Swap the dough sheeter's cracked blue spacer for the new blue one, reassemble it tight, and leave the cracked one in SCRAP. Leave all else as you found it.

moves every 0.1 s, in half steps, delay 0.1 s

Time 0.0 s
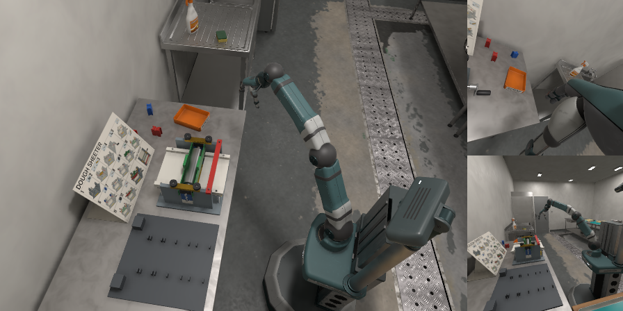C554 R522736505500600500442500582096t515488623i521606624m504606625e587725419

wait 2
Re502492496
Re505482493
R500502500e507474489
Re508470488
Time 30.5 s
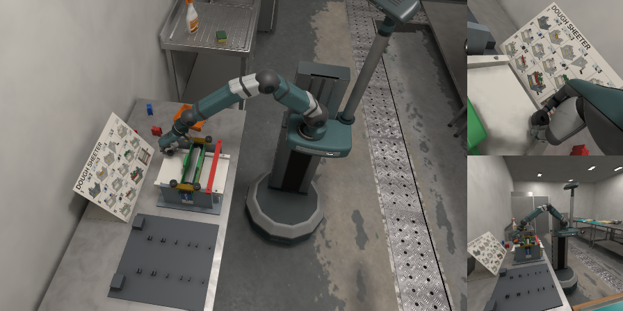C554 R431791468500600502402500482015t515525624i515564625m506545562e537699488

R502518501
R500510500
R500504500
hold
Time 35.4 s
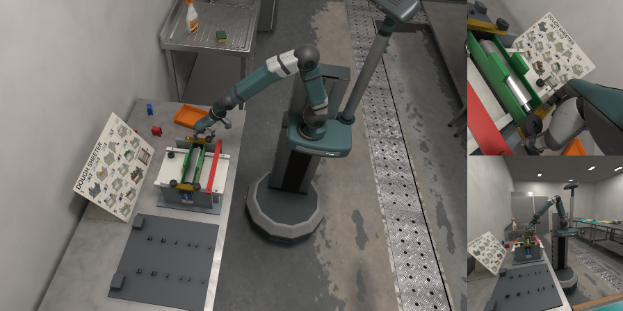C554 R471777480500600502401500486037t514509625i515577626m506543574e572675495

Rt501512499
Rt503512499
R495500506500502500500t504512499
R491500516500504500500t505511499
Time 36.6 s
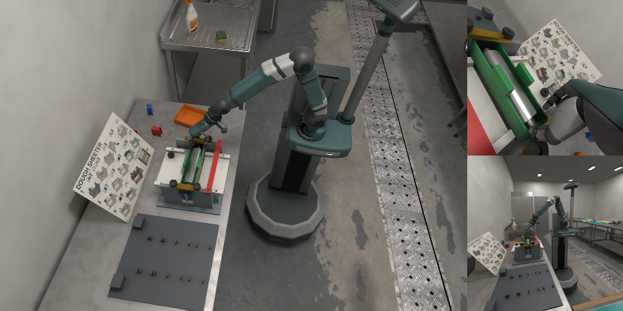C554 R468777473500600502402500481021t519525624i515578625m506543574e569676493

R519502550500510500500t495489500
R485502557501512498500t491489500
R457500537501508498500t489496499
R443500505500502500500t492501499
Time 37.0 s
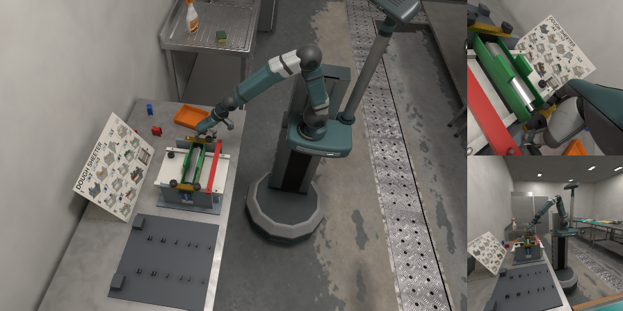C554 R472777480500600502401500486035t519511625i515578626m506543574e573675495

R456498471500494500500t495505500
R482498448500490500500t500507500
R513498447499488502500t506507501
R545502463500492500500t512503501
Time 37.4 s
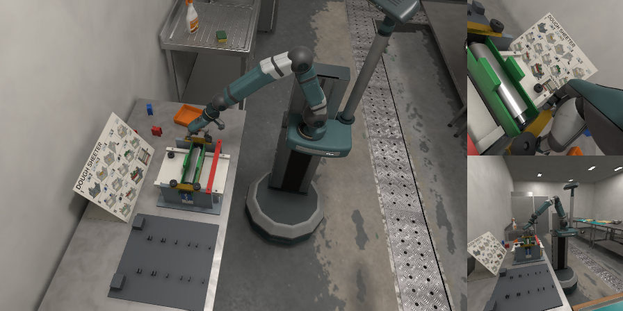C554 R464776477500600502401501484031t502515623i515578626m506543574e566677494

R559504496500498500500t512496502
R552504535500506500500t509489502
R522502558500512500500t502488502
R486502560500514500500t497489501
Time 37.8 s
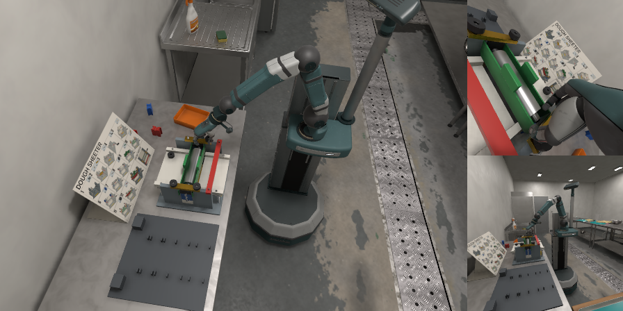C554 R473776474500600502402500481023t521523624i515578626m506543574e573675494

R457500537500510500500t493494500
R443500505500502500500t492501500
R453500472500494500500t494507500
R480500447500490500500t500513500
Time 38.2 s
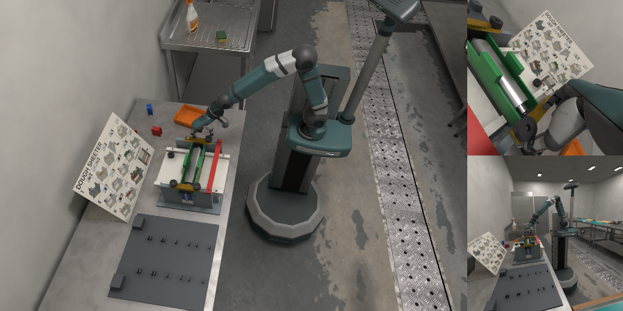C554 R467776482500600502401501487043t513503624i515578626m506543574e569676495

R511500446499490502500t508513500
R544502465500494500500t516507501
R560504499t514498501
R551502537499506502500t509493501
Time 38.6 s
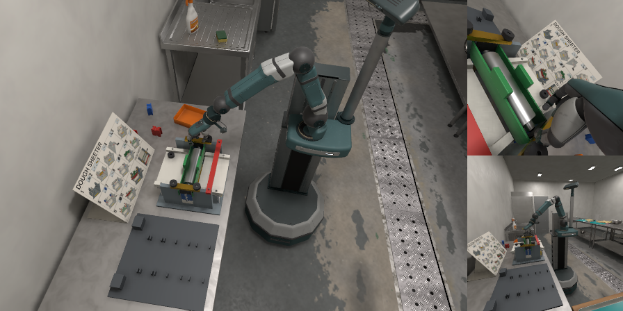C554 R467776472500600502402500480020t512525623i515578626m506543574e569676493

R520500557499512502500t504492501
R484500559500514500500t499492501
R457502537t495495501
R440502506500502500500
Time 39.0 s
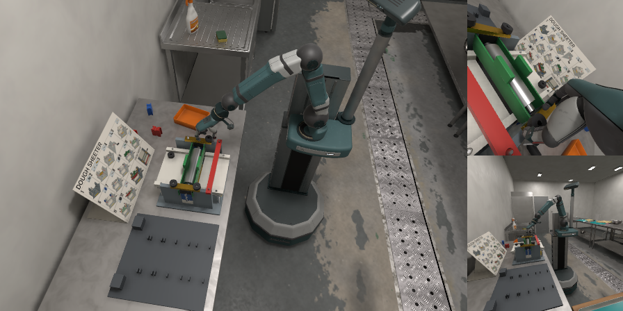C554 R473776480500600502401500486034t526512624i515578626m506543574e573674495

R451500473500496500500t493511500
R476500447499490502500t499518500
R508500444499490502500t509519501
R545502463500494500500t515510501
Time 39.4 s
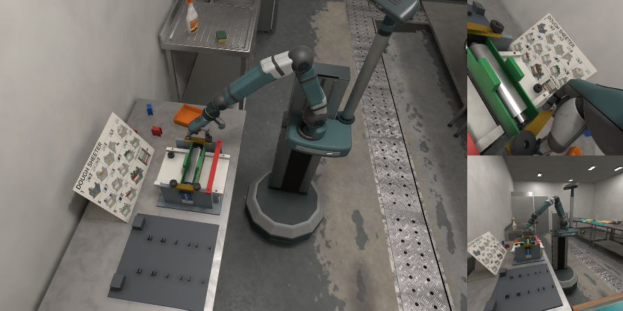C554 R464776477500600502401500483033t502513623i515578626m506543574e567677494

R558502502t511501501
R548502539500506500500t506496501
R517500554500512500500t503495500
R483500556500514500500t496493501
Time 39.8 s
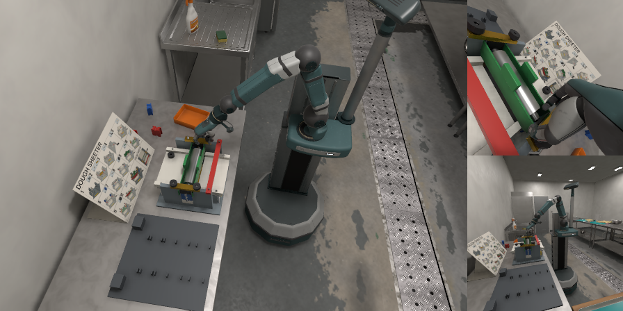C554 R473776475500600502402500481021t523525624i515578626m506543574e573675494

R456500539t494495500
R439500507t492503500
R448502474500496500500t491512500
R475500445499490502500t497517500
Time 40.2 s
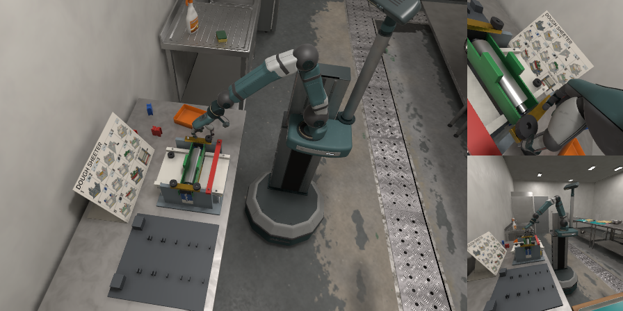C554 R468776482500600502401501487043t516503624i515578626m506543574e569676495

R512502444499488502500t503513500
R546502466500492500500t506505500
R555500501500498500500t504500500
R544500533500506500500t502496500
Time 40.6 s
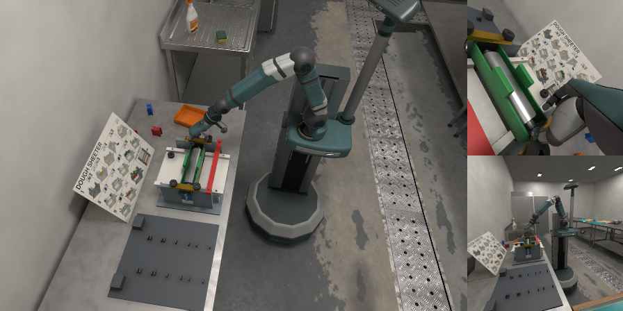C554 R468776472500600502402500480021t514524624i515578626m506543574e569676493

R518500552500510500500t498494500
R483500556500512500500t494495500
R455500536500508500500t493500500
R443502500500502500500t496502500
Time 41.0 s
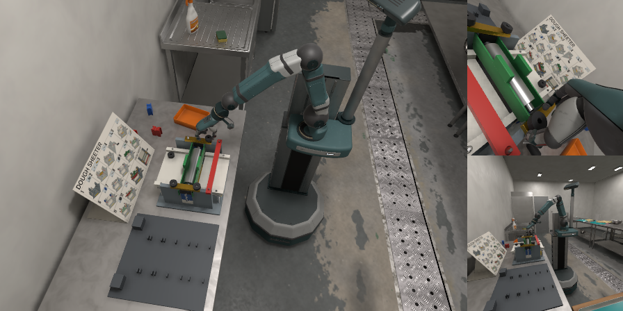C554 R473776481500600502401500486032t517514624i515578626m506543574e573674495

R455500468500494500500t499503500
R483500446500490500500t502502500
R515500448499490502500t505501500
R546502466500492500500t506497501
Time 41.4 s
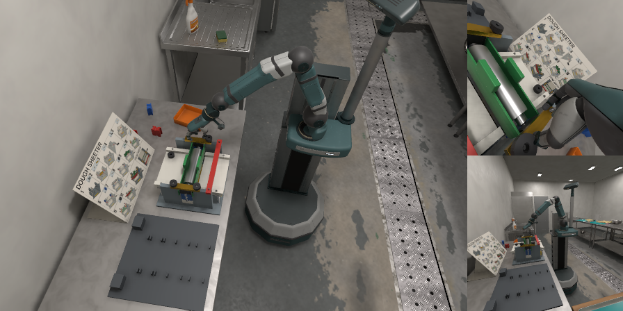C554 R464776478500600502401501485028t509518624i515578626m506543574e567677494

R562500500500498500500t505493501
R559498534500506500500t501492501
R543498541500508500500t498494500
R518500524t498497500
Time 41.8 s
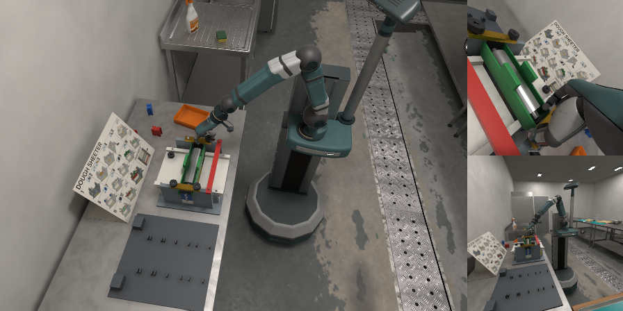C554 R474775475500600502402500482029t518517625i515578626m506543574e575674494

R504500506t498500500
hold
Rt499502500
Rt500506500i500494500
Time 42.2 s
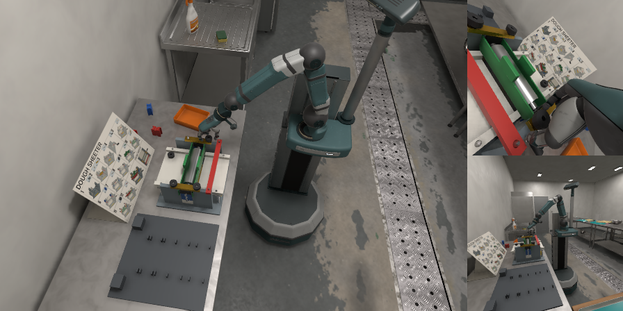C554 R477775478500600502401500484031t515515625i515578626m506543574e577673495

hold
Rt500505500i500494500
Rt500505500i500494500
Ri500494500
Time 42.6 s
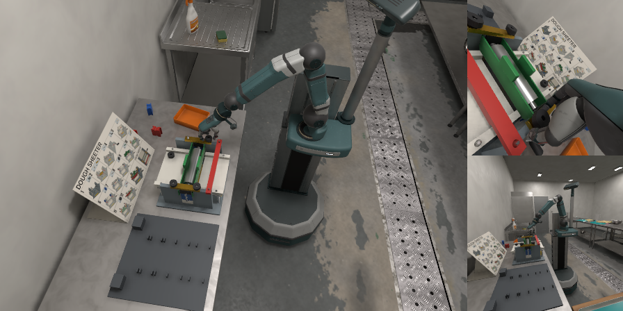C554 R477775478500600502401500484023t516520625i515572626m506543574e577673495

Rt500504500i500494500
Rt500505500i500493500
Rt499505500i500496500
Rt499501499i500497499
